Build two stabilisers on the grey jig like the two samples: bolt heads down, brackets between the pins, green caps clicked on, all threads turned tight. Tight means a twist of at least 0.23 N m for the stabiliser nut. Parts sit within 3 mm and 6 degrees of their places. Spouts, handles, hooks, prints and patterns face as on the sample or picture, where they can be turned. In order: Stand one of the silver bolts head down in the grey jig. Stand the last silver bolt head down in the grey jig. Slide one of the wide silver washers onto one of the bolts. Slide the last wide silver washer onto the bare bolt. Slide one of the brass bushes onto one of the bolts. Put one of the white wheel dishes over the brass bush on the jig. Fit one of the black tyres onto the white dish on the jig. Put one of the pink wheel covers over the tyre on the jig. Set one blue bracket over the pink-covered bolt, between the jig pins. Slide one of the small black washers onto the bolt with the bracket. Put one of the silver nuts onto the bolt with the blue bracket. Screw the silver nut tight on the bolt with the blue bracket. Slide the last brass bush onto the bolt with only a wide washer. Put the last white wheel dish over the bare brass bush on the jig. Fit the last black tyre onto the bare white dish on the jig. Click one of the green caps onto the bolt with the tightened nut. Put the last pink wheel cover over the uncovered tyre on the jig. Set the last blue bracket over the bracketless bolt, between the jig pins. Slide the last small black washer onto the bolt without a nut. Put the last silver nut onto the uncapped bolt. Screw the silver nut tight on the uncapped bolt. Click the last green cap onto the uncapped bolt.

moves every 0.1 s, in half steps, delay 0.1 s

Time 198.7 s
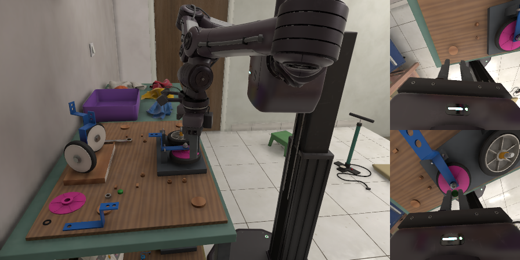C524 R497602466500600500528500596016e497505535 L503590413500600500517500599026e545506355

R490520500
R494522501
R500520502
R502512502
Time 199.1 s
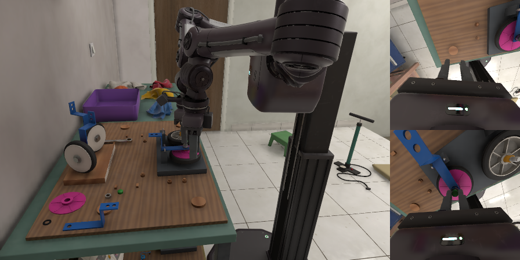C524 R495607465500600500528500596016e496508534 L503590413500600500517500599026e545506355

R502504502
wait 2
R502502502
R502506502
R503512504
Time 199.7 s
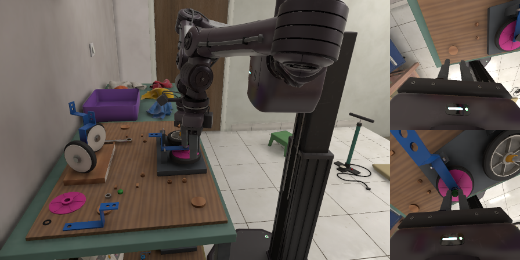C524 R495608465500600500528500596016e496509533 L503590413500600500517500599026e545506355

R503518504
R503524504
R501528504
R501532504
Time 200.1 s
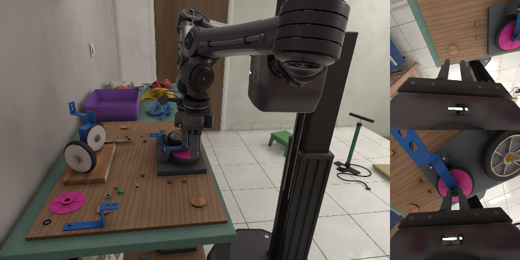C524 R496608465499600499528501596016e496509533 L504590413500600500517500599026e544506355

hold
R501534504
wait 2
R501532504
R501528504
R501522504
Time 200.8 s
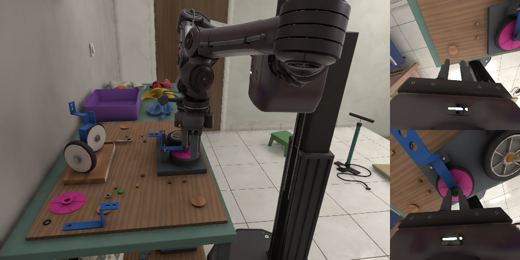C524 R495608465500600500528501596016e496509533 L504590413500600500517500599026e544506355

R501514504
R501506504
R503498504
R503496504
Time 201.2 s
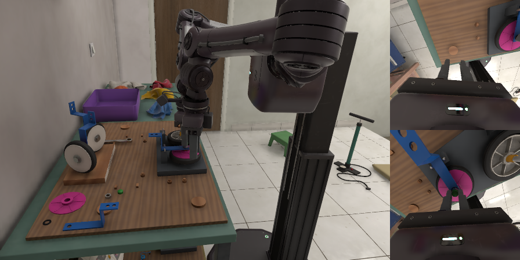C524 R495608465500600500528500596016e496509533 L503590413500600500517500599026e545506355

R502494502
hold
hold
hold
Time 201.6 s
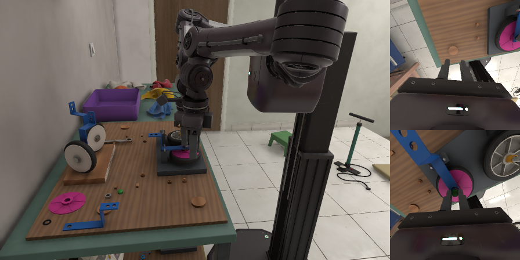C524 R495608465500600500528500596016e496509534 L503590413500600500517500599026e545506355

R502498502
hold
hold
hold
R503498504500500500510
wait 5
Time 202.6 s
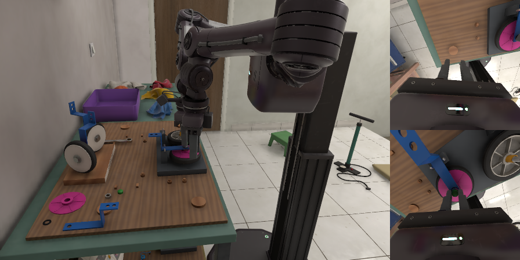C524 R495608465500600500528500596016e496509534 L503590413500600500517500599026e545506355

hold
R502498502
hold
hold
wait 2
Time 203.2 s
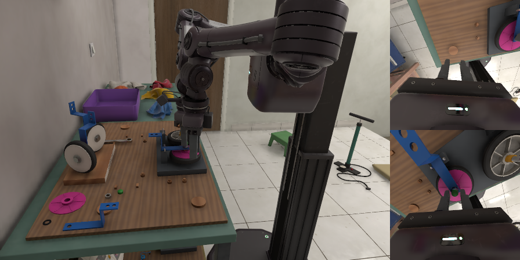C524 R495608465500600500528500596026e496509534 L503590413500600500517500599026e545506355

R502494502
R503488504
R502478512
R504468522
R507464549
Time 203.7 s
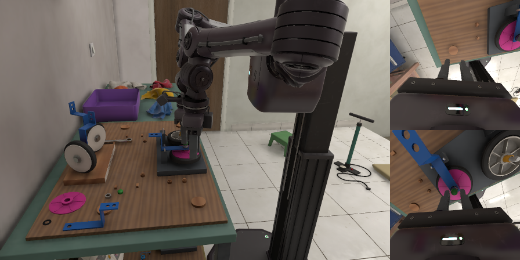C524 R495604467500600500528500596026e496506537 L503590413500600500517500599026e545506355

R509466580
R509472602
R511478614e537468601
R513482620e552460600
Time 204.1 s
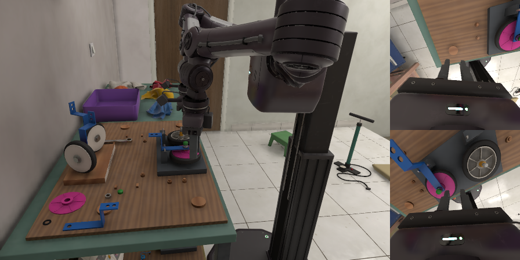C524 R497597485500600499528501596026e502501557 L503590413500600500517500599026e545506355

R514484617e558478603
R514484617e565498606
R512484618502500500500e573510606
R513486620e584516600
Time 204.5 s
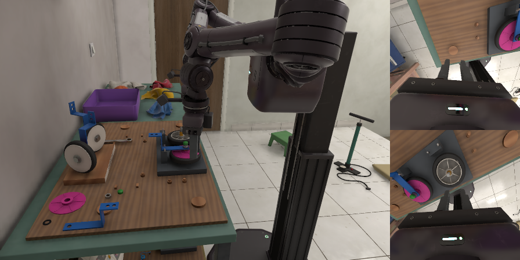C524 R499594508500600499528501596026e513498576 L503590413500600500517500599026e545506354

R512486616e590524591
R511486602e586530575
R509488588e574532557
R506492566e556526540
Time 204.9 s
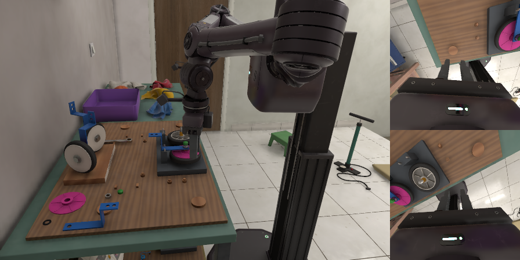C524 R502591535500600499528501596026e537506600 L503590413500600500517500599026e545506354

R504494544
R503496524
R502498512
hold
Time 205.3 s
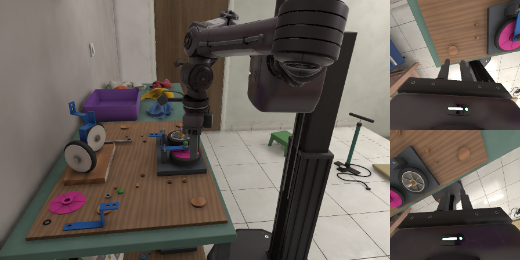C524 R503590543500600500528500596026e543509603 L503590413500600500517500599026e545506355

hold
R502498500
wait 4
R502500498
hold
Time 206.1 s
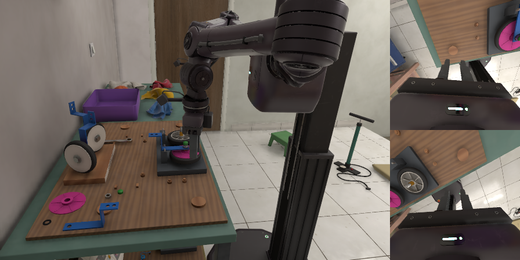C524 R503590543500600500528500596026e543509603 L503590413500600500517500599026e545506355

hold
hold
R502498500 B499502497
B497507487
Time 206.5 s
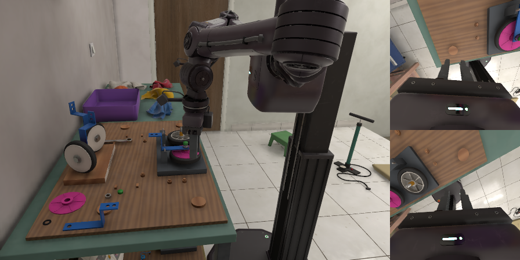C524 R503590543500600500528500596026e543509603 L503590413500600500517500598026e544506354

B495513472
B492520457
B490526446
B488530438
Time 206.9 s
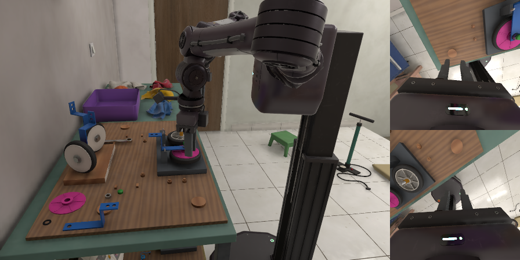C524 R514590545500600500540500592026e562509599 L499590416500600500529500596026e533506352

B488533432
B487534430
B488534430
B488531435
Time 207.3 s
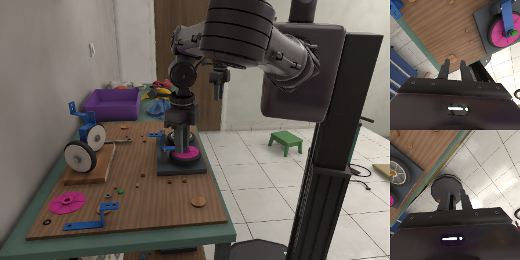C524 R535590543500600500558500581026e593509586 L493590420500600500549500587026e512506351

B490528441
B491523452
B493517464
B496510478
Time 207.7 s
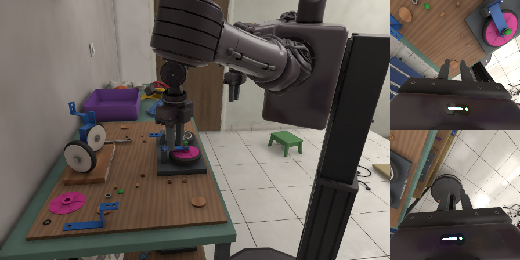C524 R549590539500600500570500571026e613509573 L489590424500600500562500579026e497506354

hold
hold
hold
hold
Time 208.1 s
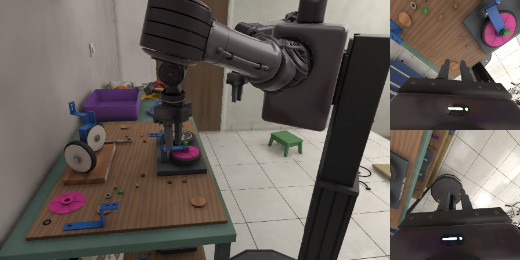C524 R550590540500600500571500570026e614509572 L488590425500600500563500578026e496506354

hold
hold
hold
hold
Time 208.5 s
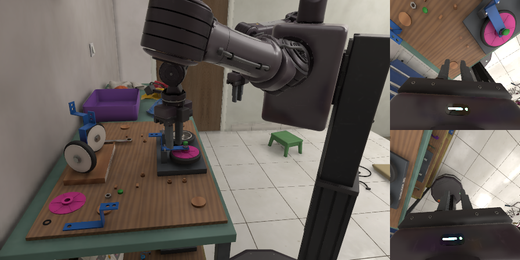C524 R551590539500600500571500570026e614509572 L488590425500600500563500578026e496506354

hold
hold
L500500498
L493502495500500500516
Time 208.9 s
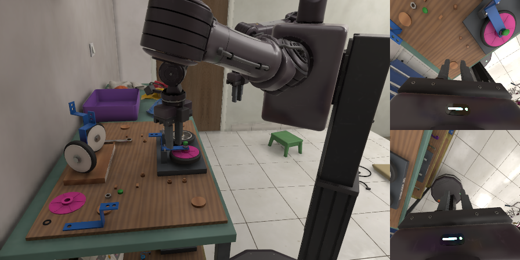C524 R551590540500600500571500570026e614509572 L488590425500600500563500578026e496506354

L476508492
L457516490
L436524484
L417532479
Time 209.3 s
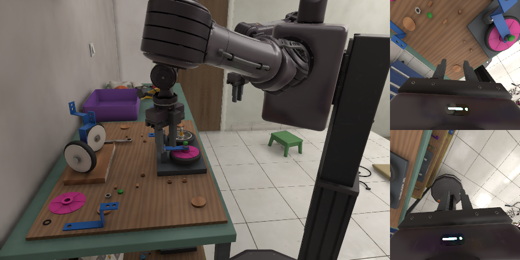C524 R551590540500600500571500570026e614509572 L478594423501600500563500578042e495508354

L404536475
L396538475e481496526
L394538475e475506529
L392538476e471518532
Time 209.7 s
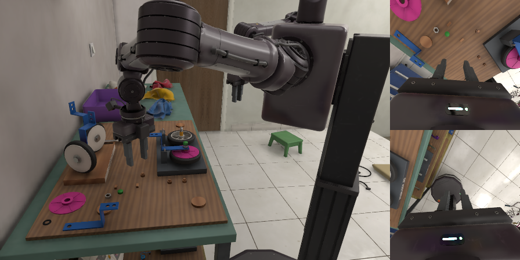C524 R550590540500600500571500570026e614508572 L455602418501600500563500578042e491509358

L394540475e467522541
L394538475e466522547
L396538477e463532554
L398536479
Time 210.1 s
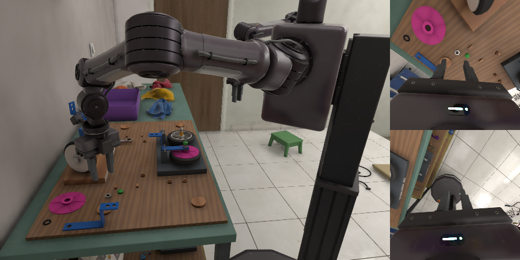C524 R550590539500600500571500570026e615509572 L431612412501600500563500578042e484515368

L409532481e466534568
L422526486e471536564
L445520490e478528557
L462512493
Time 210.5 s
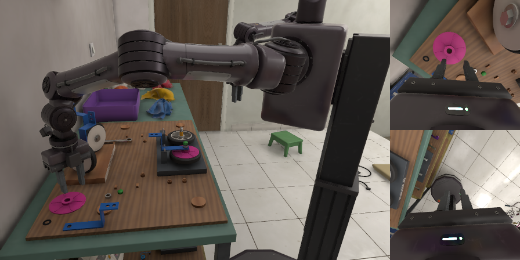C524 R550590539500600500571500570026e615509572 L414618408501600500563500578042e478522381

L479506496
L494502499500500502500
hold
L502498500
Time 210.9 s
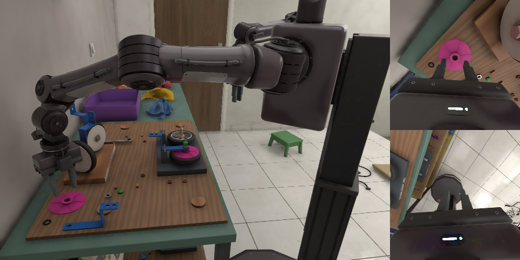C524 R551590539500600500571500570026e615509572 L411619408500600500563500578042e477523385

hold
hold
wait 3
L504496499
hold
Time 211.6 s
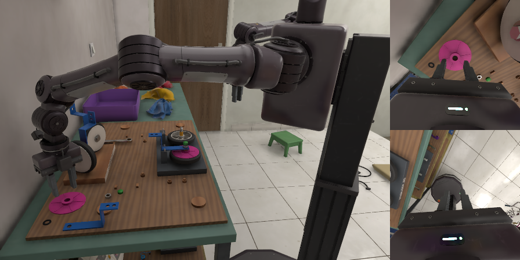C524 R550590539500600500571500570026e615509572 L411619408500600500563500578042e477523385

hold
L504498501
hold
L504500499
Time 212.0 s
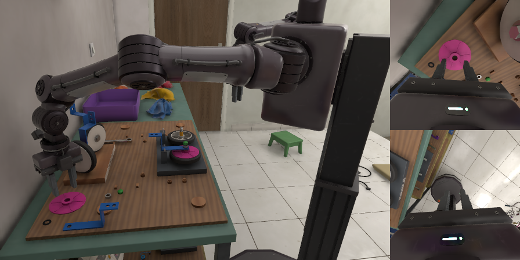C524 R550590539500600500571500570026e615509572 L411619408500600500563500578042e477523385

L504504497
L504512499
L504526499
L504534501
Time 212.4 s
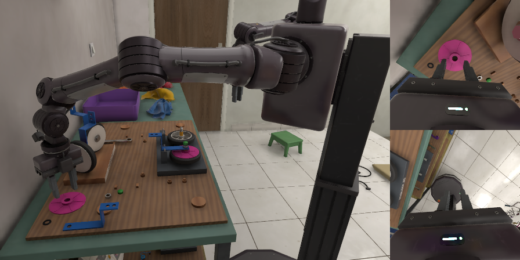C524 R551590539500600500571500570026e615509572 L411623408500600500563500578042e477525385

L504534499e496532513
L504524499e498528511
L504514499
hold
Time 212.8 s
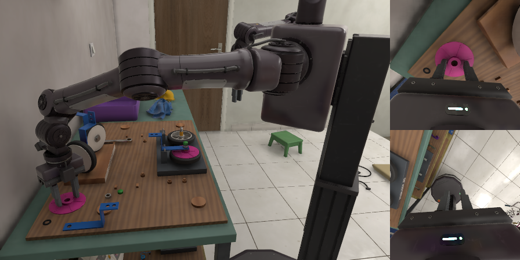C524 R550590539500600500571500570026e615509572 L411628408500600500563500578042e477529386

hold
L504498499
L504498499500500500460
L504498499500500500460
L504498499500500500460
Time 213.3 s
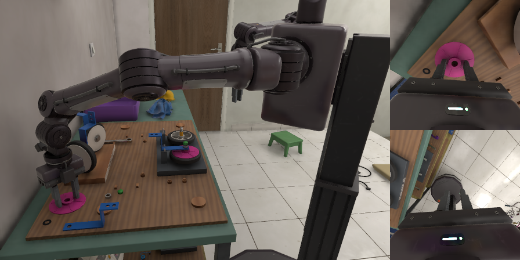C524 R550590539500600500571500570026e615509572 L411629408500600500563500578034e477530386

L502498500500500500465
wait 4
L504498499
hold
hold
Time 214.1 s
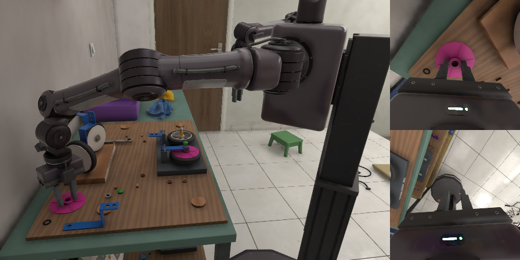C524 R550590539500600500571500570026e615509572 L411629408500600500563500578030e477530386

L504492499
L504484499
L504468501
L506448501
L507420505
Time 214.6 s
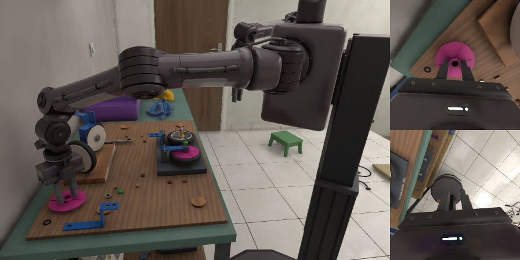C524 R550590539500600500571500570026e615509572 L411624408500600500563500578030e477526384

L512400510
L522390518
L532390531500500500500
L545406546e513442493
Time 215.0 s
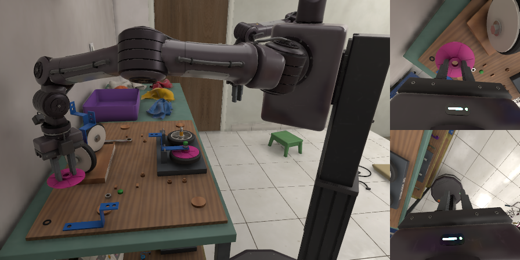C524 R550590539500600500571500570026e615509572 L414602411500600500563500578030e480515378

L559428562e513444502
L571458574e509462504
L579482583e504472511
L582496588e502474520
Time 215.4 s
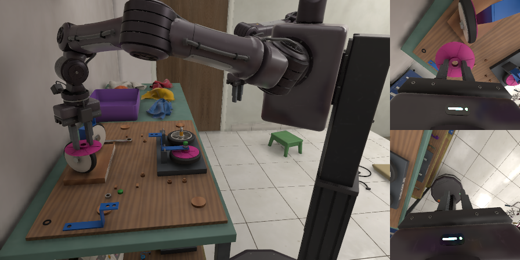C524 R551590540500600500571500570026e615509572 L427589426500600500563501578030e482505378

L584500590
L586500590
L584500590e494482544
L584500590e496476554
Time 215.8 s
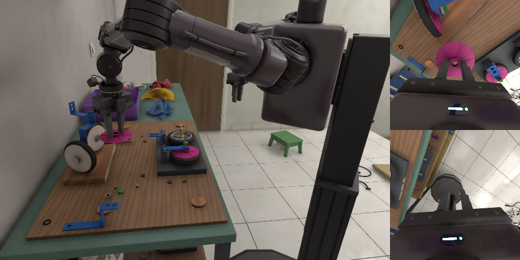C524 R551590540500600500571500570026e615508572 L446589446500600500563500578030e482501385

L584498590e495486560
L584500588e494494564
L584502588
L582506588
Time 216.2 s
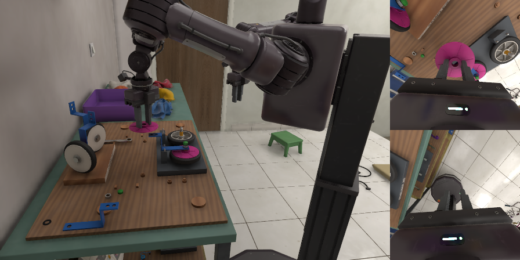C524 R551590540500600500571500570026e615509572 L464590466500600500563501578030e481499399

L579514583
L566530569
L550542552
L530544529
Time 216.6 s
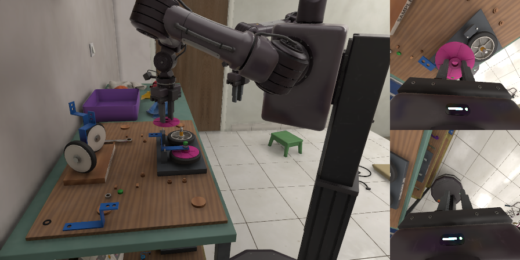C524 R551590540500600500571500570026e615509572 L480595483500600499563501578030e481503414

L512538510
L504524499
L502510498
L502502498
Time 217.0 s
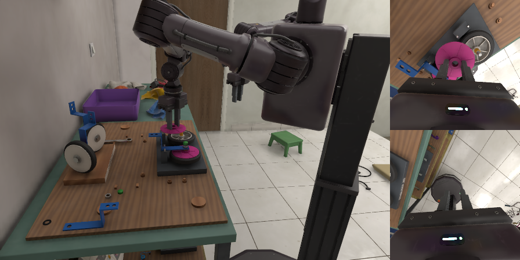C524 R551590540500600500571500570026e615509572 L483602486500600500563500578030e480506417

L502500498
hold
hold
hold
